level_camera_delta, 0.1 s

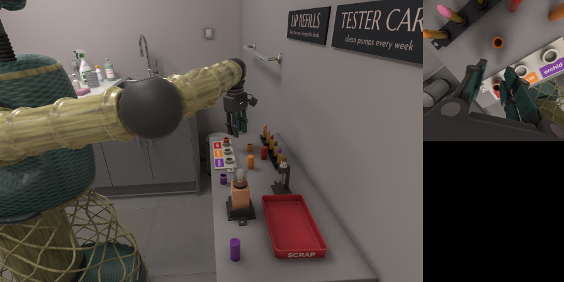R 81 390 895, 5 100 7, -74 8 -66, 36. Camera 473, -2 44 90, 100 5 0

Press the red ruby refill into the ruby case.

R515495493496483494500
